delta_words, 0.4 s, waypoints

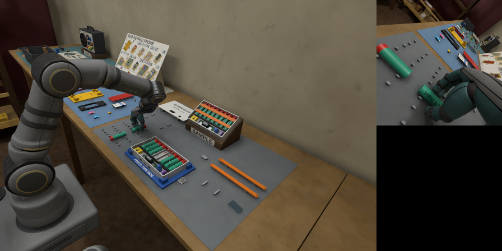R -178 492 783, 0 100 -1, -68 0 73, 27, tips 12 19 105, 20 59 105, 6 59 106. Base. Camera 508, 3 52 86, 100 -6 0

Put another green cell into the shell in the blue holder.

R down 1 close 13t500506500i500491500m500494500 B500500500
